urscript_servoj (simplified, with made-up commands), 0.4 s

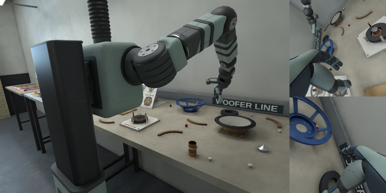R joints 122 19 13 81 -5 -14 -44, 629 -196 86, 0 0 -100, 85 53 0, 81, tips 13 -19 99, 18 97 99, 4 98 100, -11 98 97. L joints 145 72 42 118 50 -30 -105, 411 257 171, 1 0 -100, -34 94 0, 35, tips 12 -16 105, 20 -63 106, 6 -63 106, -9 -34 55. Torso joints 743. Base. Camera -292 -510 351, 71 67 -23, 67 -74 -7
right: servoj([2.1257, 0.3285, 0.2296, 1.4148, -0.0861, -0.2381, -0.7626])
right: rq_move(0)
right: set_thumb([0.013, -0.019, 0.099])
right: set_index([0.018, 0.097, 0.099])
right: set_middle([0.004, 0.098, 0.100])
right: set_ring([-0.011, 0.098, 0.097])
left: servoj([2.5270, 1.2518, 0.7383, 2.0605, 0.8781, -0.5226, -1.8364])
left: rq_move(146)
left: set_thumb([0.012, -0.016, 0.105])
left: set_index([0.020, -0.063, 0.106])
left: set_middle([0.006, -0.063, 0.106])
left: set_ring([-0.009, -0.034, 0.055])
set_torso([0.743])
set_base([0.000, 0.000, 0.0000])

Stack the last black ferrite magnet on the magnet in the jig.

right: servoj([1.9340, 0.3470, 0.2332, 1.1240, -0.1361, -0.3449, -0.7702])
right: set_thumb([0.013, -0.019, 0.100])
right: set_middle([0.004, 0.097, 0.101])
left: servoj([2.5284, 1.2533, 0.7383, 2.0615, 0.8795, -0.5228, -1.8369])
left: rq_move(144)
left: set_thumb([0.013, -0.016, 0.105])
left: set_index([0.020, -0.063, 0.105])
left: set_middle([0.006, -0.064, 0.106])
set_base([0.000, 0.000, -0.0002])
